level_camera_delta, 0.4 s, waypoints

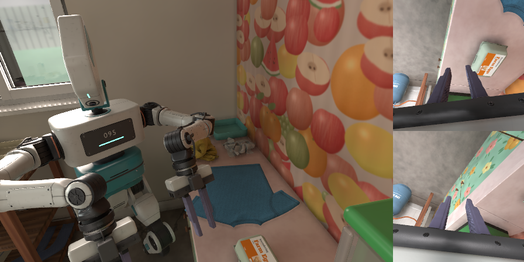R -186 526 281, 24 91 -35, 83 0 55, 36. L -15 527 474, 23 91 -35, 83 0 55, 36. Base. Camera 701, -3 43 90, 100 8 0

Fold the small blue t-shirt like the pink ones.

R500500500 B518500501
